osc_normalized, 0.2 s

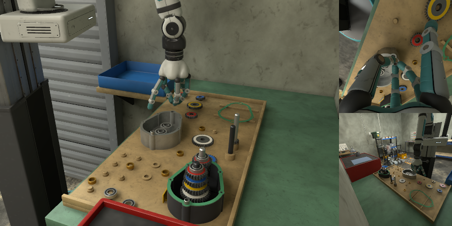R 482 -21 107, 1 1 -100, 78 -62 0, 8, tips 0 -12 146, 95 -31 143, 7 9 147, -7 9 147, -89 -29 145. Base. Camera 527 -1002 527, -6 90 -43, 100 6 0

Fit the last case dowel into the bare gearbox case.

[-0.026, -0.026, -0.049, 0.000, 0.000, 0.000, 1.00, 0.000, 0.000, 0.000, 0.000, 0.000, 0.000, 0.000, 0.000, 0.000, 0.000, 0.000, 0.000, 0.000, 0.000, 0.000, 0.000, 0.000, 0.000]
